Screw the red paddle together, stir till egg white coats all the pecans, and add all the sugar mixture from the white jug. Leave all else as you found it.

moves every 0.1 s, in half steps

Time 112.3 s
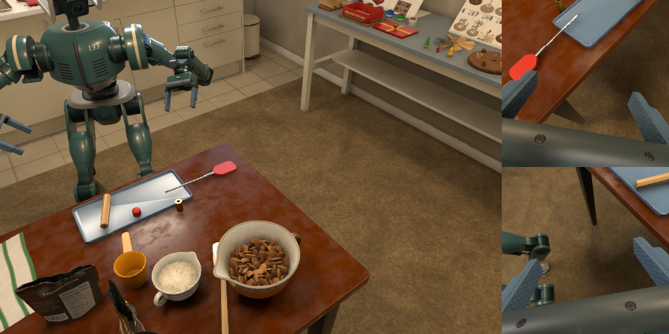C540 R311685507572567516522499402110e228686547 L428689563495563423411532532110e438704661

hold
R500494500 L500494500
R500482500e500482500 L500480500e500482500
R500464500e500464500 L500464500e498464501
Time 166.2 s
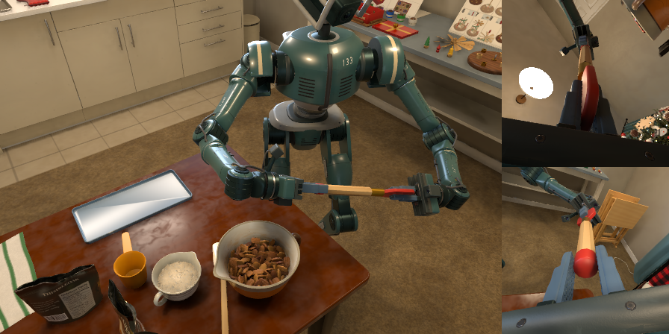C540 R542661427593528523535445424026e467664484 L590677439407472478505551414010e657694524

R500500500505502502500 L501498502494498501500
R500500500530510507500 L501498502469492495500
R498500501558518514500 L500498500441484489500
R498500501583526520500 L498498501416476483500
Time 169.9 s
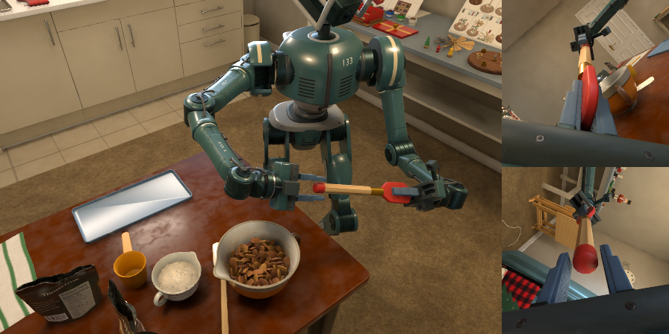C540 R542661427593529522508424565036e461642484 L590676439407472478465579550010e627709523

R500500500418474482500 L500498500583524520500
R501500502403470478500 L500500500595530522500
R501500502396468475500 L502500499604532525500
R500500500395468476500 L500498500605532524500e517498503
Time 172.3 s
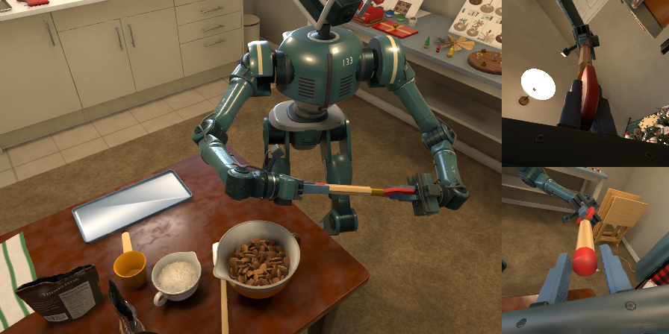C540 R542661427593528522535446424036e466664484 L589677439407472479505549413010e657695524

L501498502503500501500
hold
hold
R500500500505502502500 L500500500494500501500
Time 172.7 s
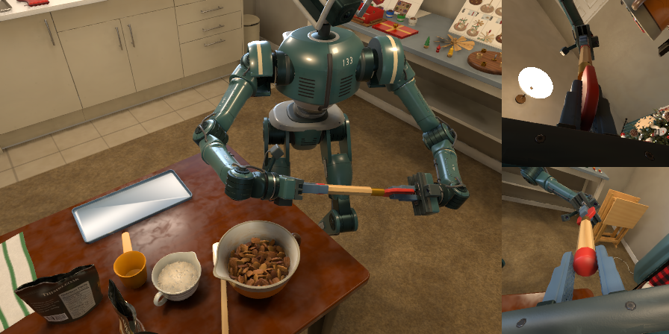C540 R542661427593528523535445424026e467664484 L590676439407472478505551414010e657695525

R500500500530510507500 L500500500469492495500
R500500500560518513500 L500498500440484487500
R500498500582526518500 L500498500416476483500
R501498502595530522500 L498498501401472479500
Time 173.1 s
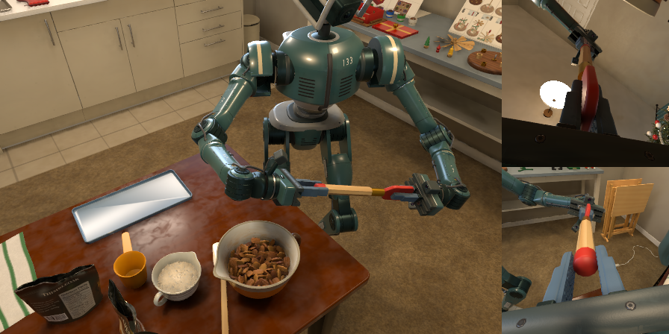C540 R542661427593528522528482406026e466663484 L590677439406472479519513403010e654697524

R500498500603532523500 L498498501396470479500
R500500500605532524500 L498498501396468477500e466524503
R500500500605532524500 L500500500396468477500
R500500500605532524500 L500498500396468477500
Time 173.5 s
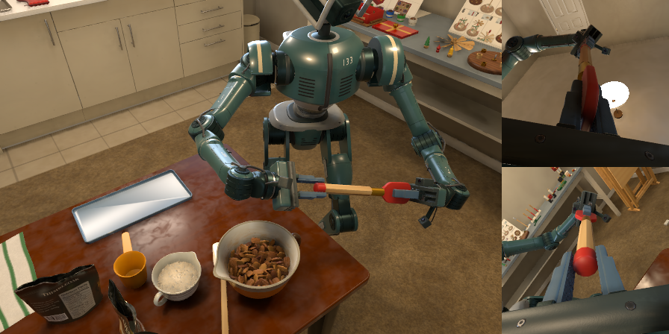C540 R542661427594528522503557418026e464660484 L590676439406472479535438429010e648701525

R500500500605532524500 L500498500396468477500
R500500500605532524500e489478501 L500498500396468477500
R500500500604532525500 L500498500396468477500
R500498500604532527500 L498498501394468478500
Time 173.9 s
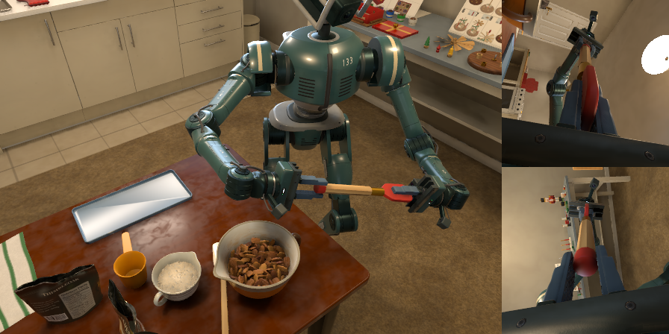C540 R542661427594527522476596485026e462656484 L590676439406472479528404503010e642705525

R500500500606532526500 L498500501393468477500
R500500500605532524500 L498500501395468476500e468512498
R500500500604532525500 L500498500395468476500
R500498500604532525500 L498498501395468476500
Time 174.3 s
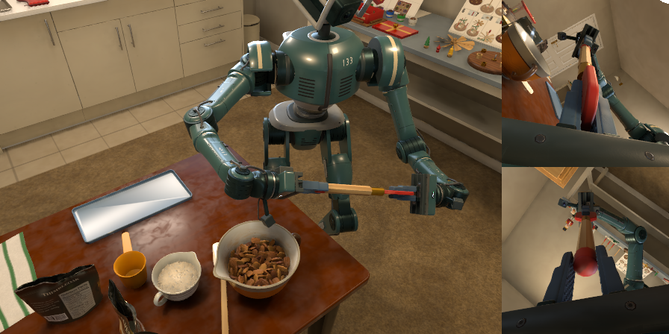C540 R542661427594528521465571561026e461652484 L590676439407471478503434575010e636707524

R500500500605532524500 L498500501396468475500
R500500500605532524500 L498500501395468476500
R502500499607532523500e501472497 L498500501395470476500
R502500499607532523500 L500500500393468477500
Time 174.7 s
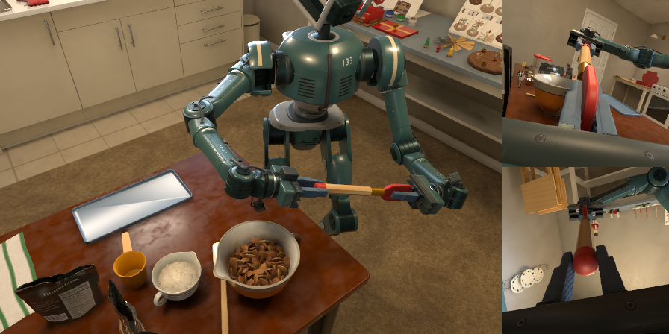C540 R543661427593529522477500597027e460647484 L590676439407472478476506597010e632708524

R500500500607532523500 L499500503393468477500e471504496
R499502498605532524500 L498498501393468477500
R499500498594530523500 L498498501405472479500
R500500500576524519500 L500498500423478484500
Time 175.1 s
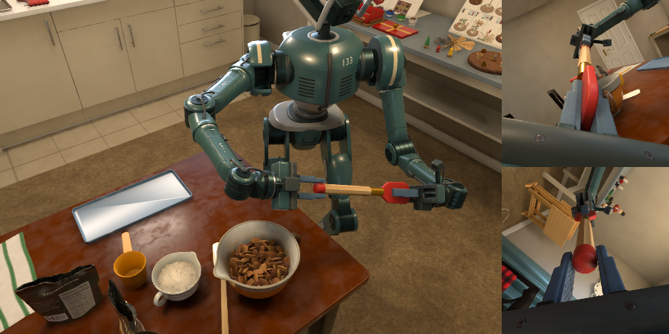C540 R542661427593529522504431573027e461642484 L590676439407472478464572559010e627709523

R501500502545514509500 L500498500454486491500
R500502500518506505500
L500498500
hold
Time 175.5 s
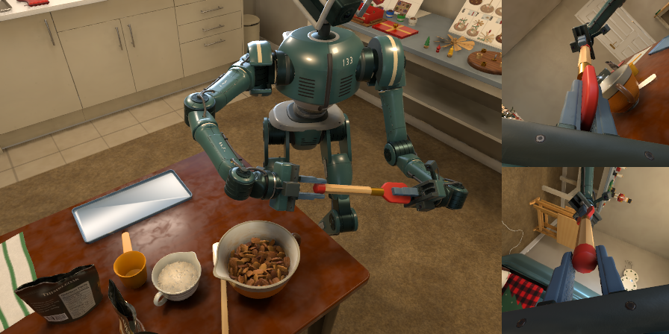C540 R543661427593529522511419557026e461641484 L590676439407472478465584542010e626709523

hold
hold
hold
R503502501
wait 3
R501500502500500500518
hold
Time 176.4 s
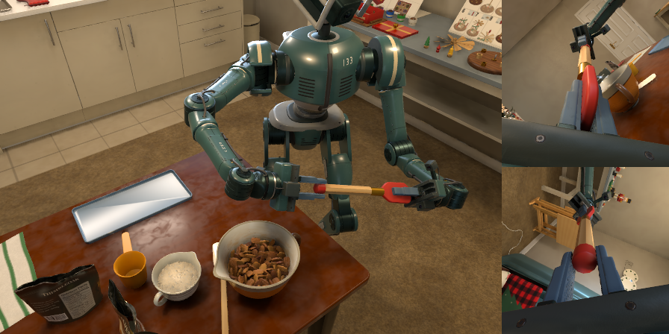C540 R543661427593528523511419557030e461641484 L590676439407472478465584541010e626709523

hold
R499500498
hold
R500500500
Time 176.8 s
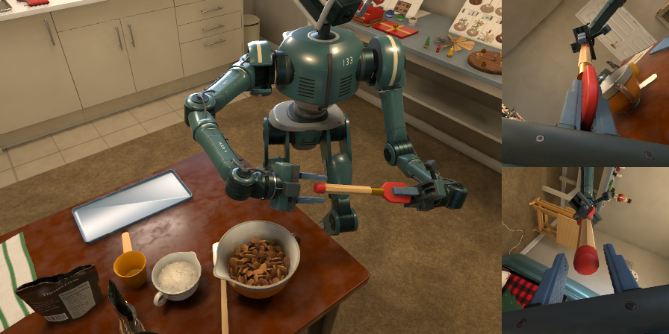C540 R543661427593528523511419557044e461641484 L590676439407472478465584541010e626709523

R501500502486496498500 L500500500515506504500
R500500500460488491500 L500500500545514509500
R502500499435480485500 L500498500573522518500
R503500501415474481500 L500498500593528521500e510500502
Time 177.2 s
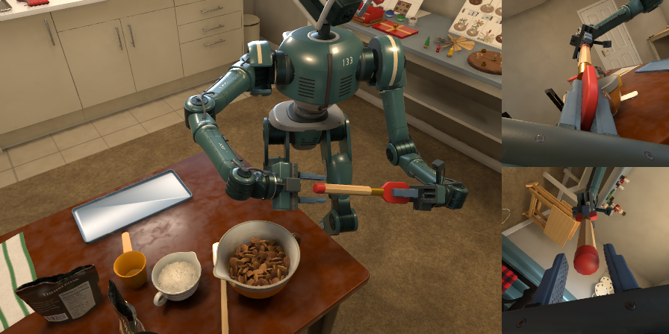C540 R543661427593529522498444582044e461643484 L589676439406472478466558574010e628709523

R504498503405472478500 L500498500603530523500
R501500502404472476500 L500498500606532526500
R503500501403470478500 L500498500606532526500
R503500501403470478500 L502498499606532526500
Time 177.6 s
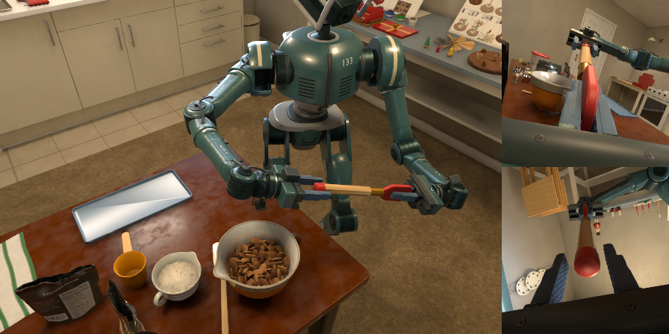C540 R544662428593529522473514595044e461648484 L589676439406472479484481597010e632708524

R503500501403470478500 L502498499606532526500
R503500501403470478500 L500500500607532523500
R503500501404470476500 L500500500600530522500e519494502
R503500501404470476500 L500498500586526521500
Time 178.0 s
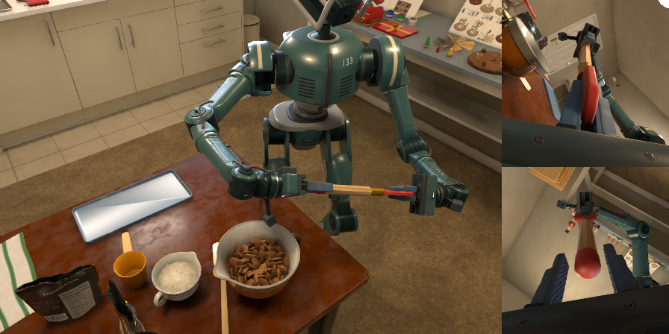C540 R544662428593528522464577553044e462652484 L590676439406472479511419557010e637707524

R501500502403472478500 L500498500559518516500
R501500502403472478500e502512499 L500498500528508507500
R503502501405470478500
R503502501402470477500
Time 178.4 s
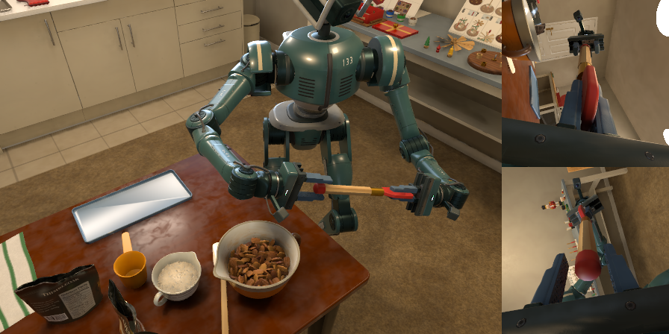C540 R545662428593528522476595481044e462656484 L590676439406472479518410539010e639706524

R503502501410472479500
R501500502422476482500
R504500500445492482500
R509502500472514478500
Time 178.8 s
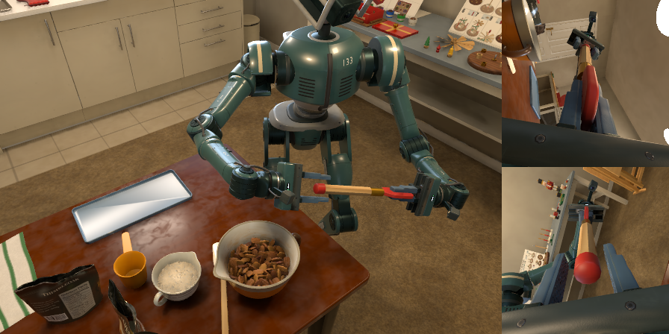C540 R545662428595525518492576435044e463660485 L590676439406472479518410539010e639706524

R514504502490530471500
R521504501496542464500
R530506503497544462500
R543510506498538468500
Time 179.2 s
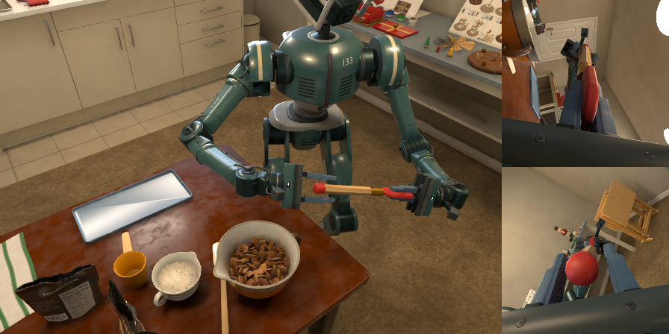C540 R551663429599500489493575435044e454673495 L589676439406472479518410539010e639706524

R547510506498528477500
R547508506498516487500
R537506502499506494500
R527504500
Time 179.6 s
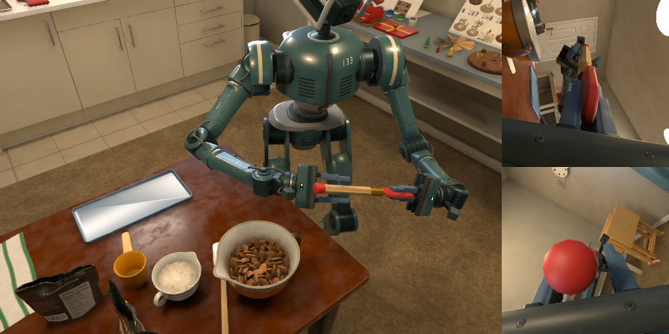C540 R560665430597491479493575435044e457681498 L590676439406472479518410539010e639706524

R515502499500500500460
R506500499501500502460
R500500500501500502460
R498500501500500500467
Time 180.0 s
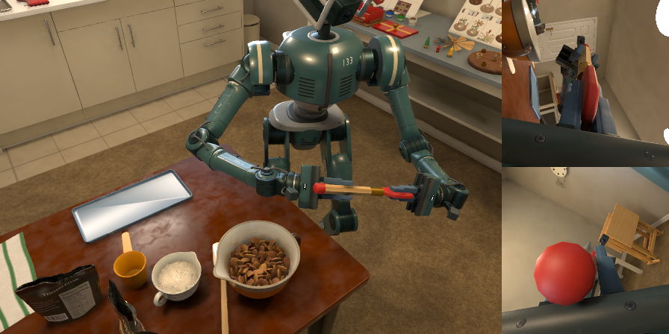C540 R561665430597492479492575435023e458681497 L590676439406472479518410540010e639706524

hold
R500500500
L502500499500500500530
hold
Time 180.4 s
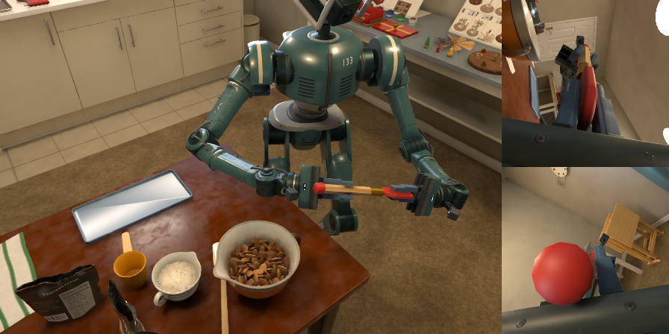C540 R561665430597492479492575435023e458681497 L590676439406472479518410540019e639706524

hold
hold
hold
hold
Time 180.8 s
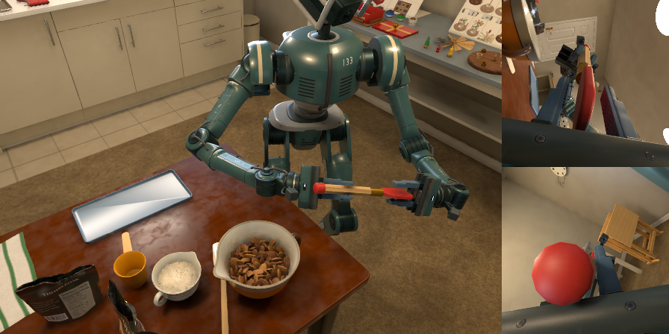C540 R561665430597492479492575435023e458681497 L590676439406472479518410540040e639706524

R493496499 L516504506
R480492496 L546514511
R467484492501502502500 L571516519495498498520
R453474485500504509500e465458501 L586506525488498495500
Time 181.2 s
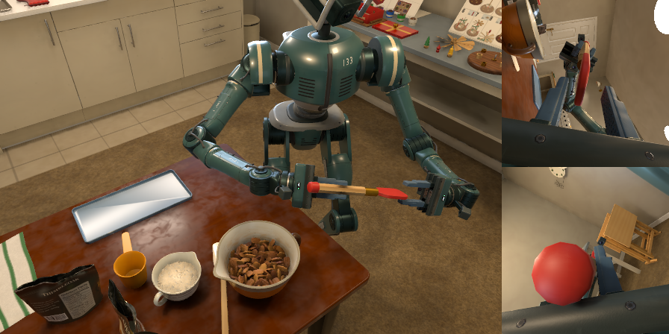C540 R556663428597494478490575435023e456679498 L601679442406473479517411542046e643705527

R443458479500506522500 L575480535477496485500
R436444473501512538500 L553442541459494471500
R430434470499516547500 L536414547447492464500
R422432467500518549500 L532402547441492462500e546468502
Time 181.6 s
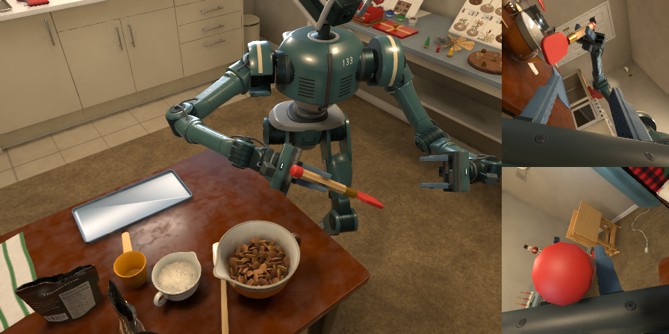C540 R542651422592523469462567436023e445657497 L612665451403487480496427568060e654701531

R418438464500520551500 L529402546440492460500e543464497
R416446465499520554500 L530402543440492460500
R414456464499520556500 L530402543441492462500
R408466462498520559500 L530402543441490462500
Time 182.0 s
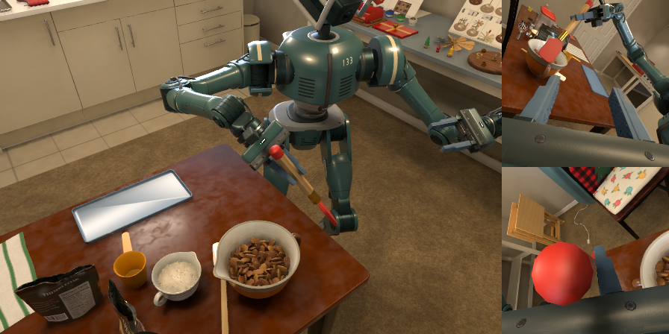C540 R523641414569558456429543445023e444637497 L618644461403507475474468591060e664692530

R404474462498522561500 L528412540447492464500
R402480463498522561500 L524430531457494472500
R413484467499518556500 L516454519473496482500
R430486474500514545500 L506480508
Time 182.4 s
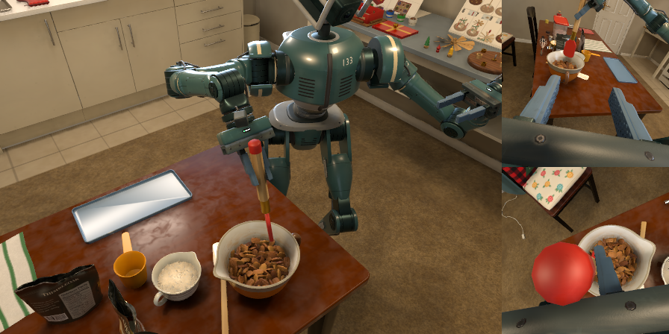C540 R502637407531579448410507457023e449624495 L622631467407518467466500594060e671682529

R456490483501510529500 L501494502497500499500
R483496493500504513500
hold
hold
hold
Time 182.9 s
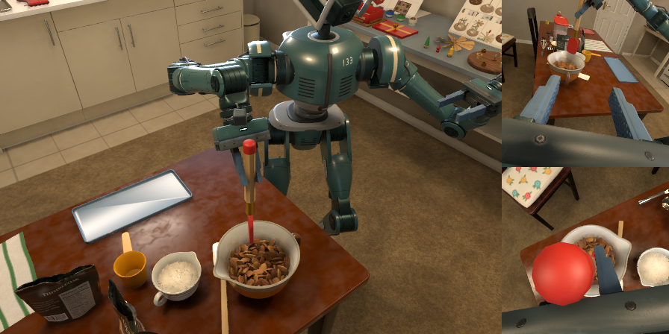C540 R498637405521582447408498460023e451621494 L622631467407518467467500594060e671682529

hold
hold
L500502500
L502502499
hold
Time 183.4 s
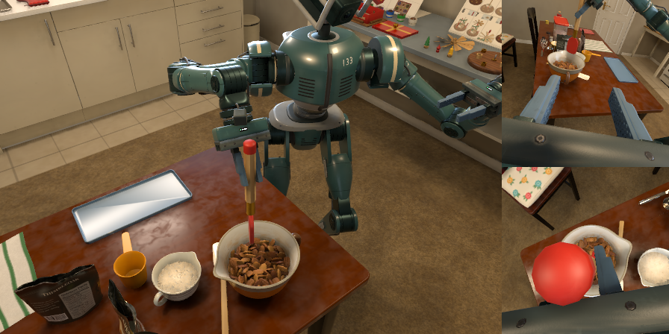C540 R499637405522582447408498460023e451621494 L623631466407518467467500594060e671682529

hold
hold
R501514497
R503530496500498500500
R505544496
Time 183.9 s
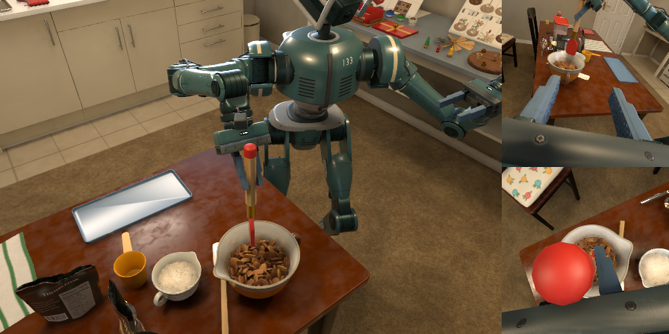C540 R499640405522582447408498460023e451623494 L623631466407518467467500594060e671682529

R505548496500498500500
R505552493500496500500
R505552493
R504544494e497510499
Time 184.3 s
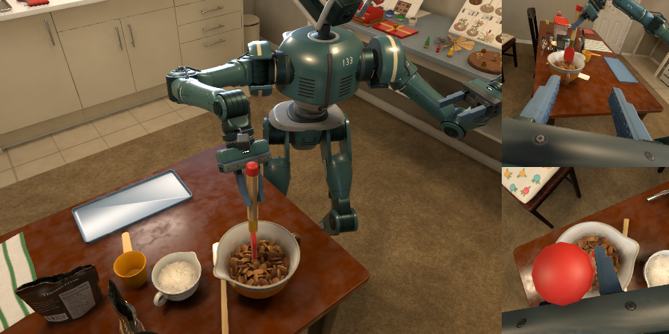C540 R500651403523582447409498458023e449628494 L623631466407518467467500594060e671682529

R501538497
R493556499500498500500
R484586499
R479596499
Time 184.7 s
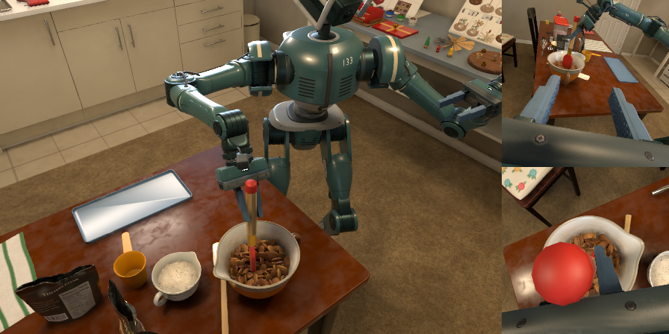C540 R499664402524581447410498457023e447632495 L623631466407518467467500594060e671682529

R482592504
R490562512505500502500
R505530520
R524514522508502503500
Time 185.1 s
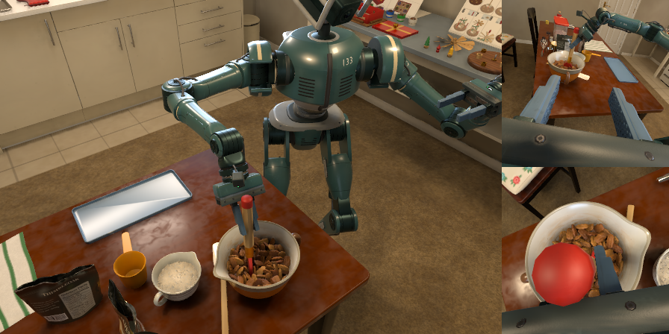C540 R497675404524581447410499457023e444637497 L623631467407518467467500594060e671682529

R538514519508502503500
R550514511508500503500
R557514503506498499500
R554510492503498496500
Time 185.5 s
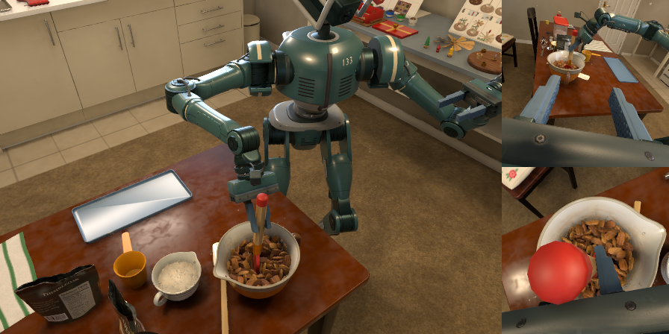C540 R505676406519583448409495458024e448636493 L622631467407518467467500594060e671682529

R540508483e527498478 L500500500
R520508477500500491500e519500484
R501506475498500492500
R476506478496500493500
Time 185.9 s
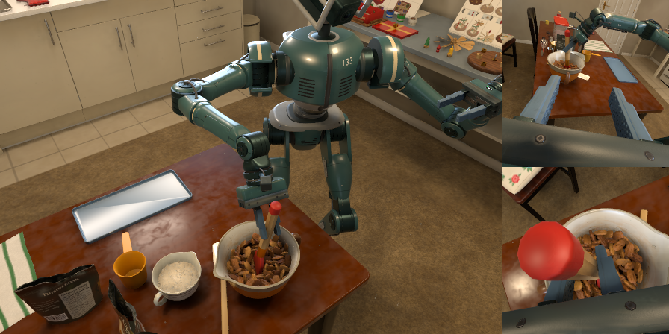C540 R509676401520582446410494458025e452635490 L623631467407518467467500594060e671682529

R458506483498500492500
R446506493501500493500
R441506502
R447508515503500501500
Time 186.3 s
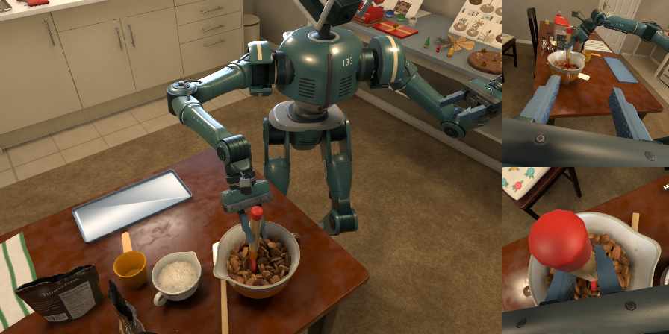C540 R500676399525580446410500457023e447638494 L623631467407517467467500594060e671682529

R459506525506500504500
R479508530508500507500
R501506530507500510500
R527502527507500510500
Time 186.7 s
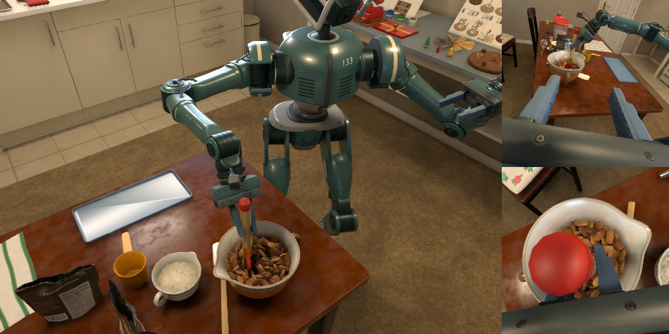C540 R496677405525582448410501457023e443638497 L623631467407518467467500594060e671682529

R548502521508500507500
R563502511
R567500501502500499500
R561498488e533490473
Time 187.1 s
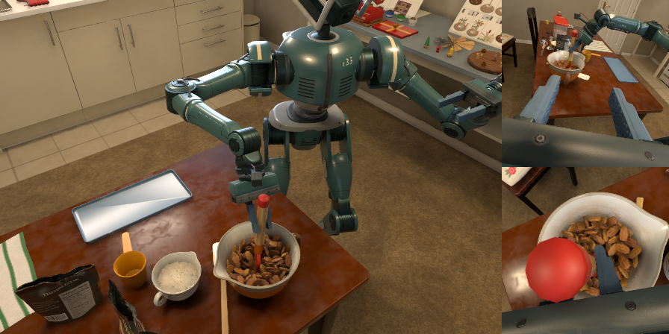C540 R506677407519584449409495458024e448636493 L622631467407518467467500594060e671682529

R547498477499498494500
R521498470496498491500
R496498469494500492500
R469498473496500491500
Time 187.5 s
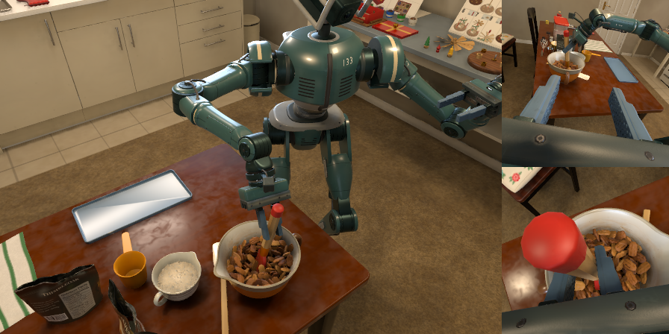C540 R510677401520582447410494457024e453635489 L622631467407518467467500594060e671682529

R451496477496500491500
R437496489
R432496502499500498500
R439498516501500502500
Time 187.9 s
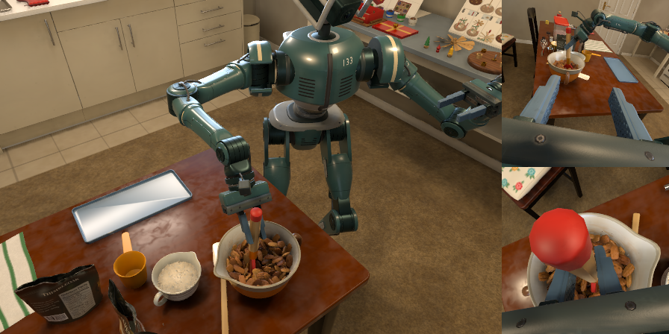C540 R500676399526580446410501457023e447638493 L623631467407518467467500594060e671682529

R453500527505500506500
R480500532507500510500
R505500533507500510500
R533502531506500508500
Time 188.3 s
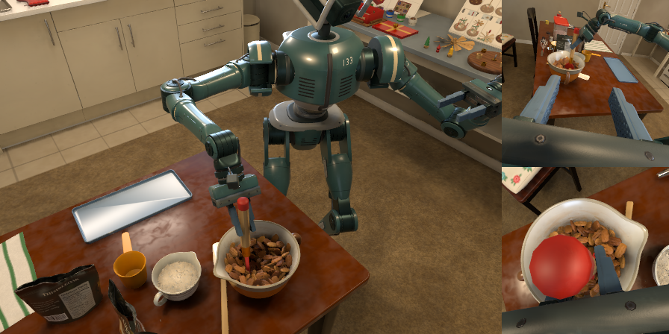C540 R495676405525582448410501457023e443638498 L623631467407518467467500594060e671682529

R554500525507500505500
R568500511504500505500
R572498498e536486469
R562496485498498496500
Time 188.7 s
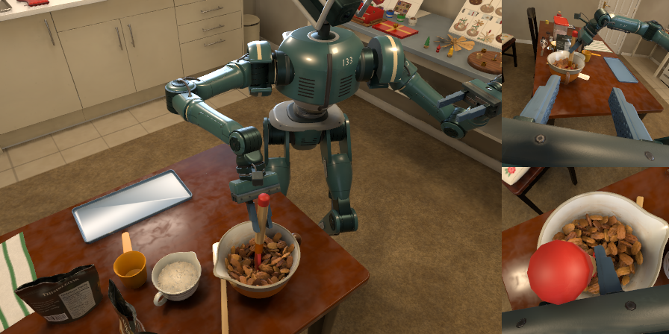C540 R507677407519584450409495458023e449635493 L622631466407518467467500594060e671682529

R546494475496498493500
R518496469494500492500
R495496467494500492500
R468496471494500492500
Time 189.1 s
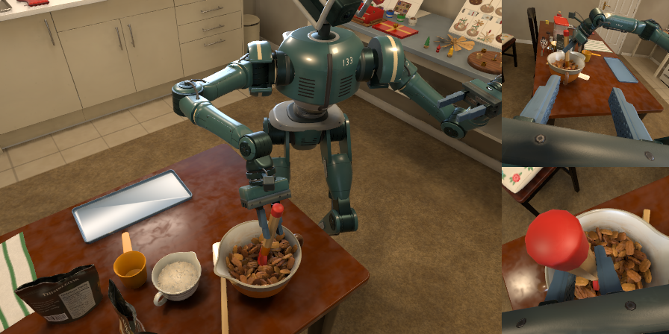C540 R511676401520582447410495458023e453635489 L622631467407518467467500594060e671682529

R449496478495500494500
R436498491497500495500
R433500504
R441500516502500504500
